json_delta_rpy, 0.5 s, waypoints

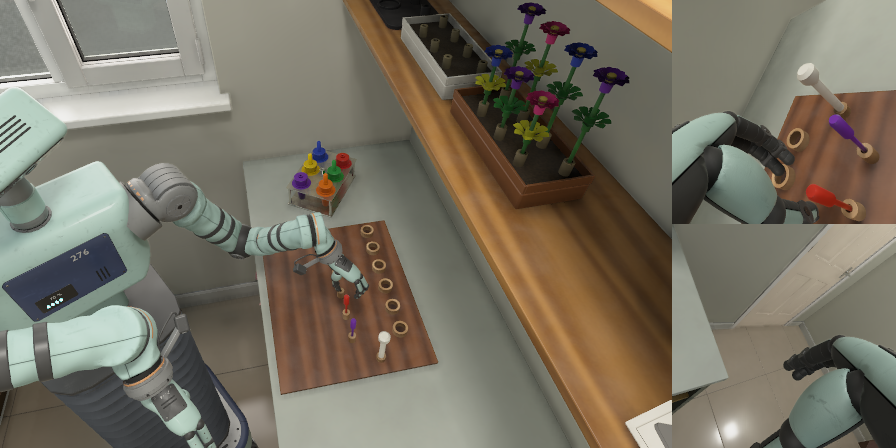R 481 38 363, 0 0 -100, 100 0 0, 81, tips 13 -10 103, 18 89 104, 3 90 105. L 335 494 137, 0 0 -100, -88 -48 0, 36, tips 13 -15 105, 17 -64 105, 3 -63 106. Base. Camera 800 37 1096, -50 45 -74, 66 75 1

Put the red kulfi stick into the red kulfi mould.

{"right": {"position": {"x": 0.1, "y": 0.0, "z": 0.0}}, "left": {"position": {"x": -0.4, "y": -0.6, "z": -27.0}, "grip": 0.16, "thumb": {"thumb_x": 0.0, "thumb_y": -13.0, "thumb_z": 0.0}, "index": {"index_x": 0.0, "index_y": 12.0, "index_z": 0.0}, "middle": {"middle_x": 0.0, "middle_y": 13.0, "middle_z": 0.0}}}
